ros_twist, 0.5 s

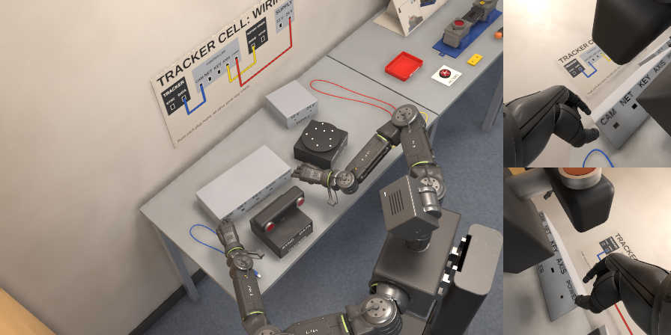R 525 -243 103, 68 -21 -70, 73 29 62, 14, tips 12 21 104, 14 58 106, 5 37 62, -8 34 55, -18 33 50. L 659 43 102, 52 -48 -71, -52 48 -71, 15, tips 11 -20 104, 14 -59 106, 5 -37 62, -8 -34 55, -18 -33 49. Base. Camera 12 753 1663, 35 -49 -79, -88 -45 -11

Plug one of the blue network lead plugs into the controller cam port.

right_twist: {linear: {x: 0.001, y: 0.008, z: 0.018}, angular: {x: -0.01, y: 0.02, z: 0.03}}
right_gripper: {position: 0.013}
right_thumb: {thumb_x: 0.001, thumb_y: 0.002, thumb_z: 0.000}
right_index: {index_x: -0.002, index_y: -0.003, index_z: 0.000}
right_middle: {middle_x: 0.000, middle_y: 0.000, middle_z: 0.000}
right_ring: {ring_x: 0.000, ring_y: 0.000, ring_z: 0.000}
right_little: {little_x: 0.000, little_y: 0.000, little_z: 0.000}
left_twist: {linear: {x: -0.005, y: 0.004, z: 0.014}, angular: {x: 0.01, y: -0.05, z: 0.02}}
left_gripper: {position: 0.015}
left_thumb: {thumb_x: 0.002, thumb_y: 0.000, thumb_z: 0.002}
left_index: {index_x: -0.001, index_y: 0.002, index_z: 0.000}
left_middle: {middle_x: 0.000, middle_y: 0.000, middle_z: 0.000}
left_ring: {ring_x: 0.000, ring_y: 0.000, ring_z: 0.000}
left_little: {little_x: 0.000, little_y: 0.000, little_z: 0.000}
cmd_vel: {linear: {x: 0.000, y: 0.000}, angular: {z: 0.000}}
